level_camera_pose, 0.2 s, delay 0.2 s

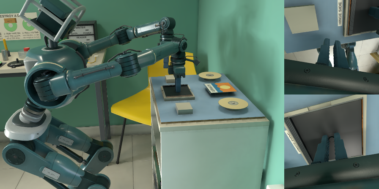R 148 498 1282, 0 100 1, 5 1 -100, 13. L 104 426 1424, -6 98 -21, -24 -22 -94, 10. Base. Camera 537, -1 38 93, 100 4 0
R537625570500600501505501400013 L526607606494598479476478406010 B500500500

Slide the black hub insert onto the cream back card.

R537631571499600501505501400009 L526607606493598479476478406010
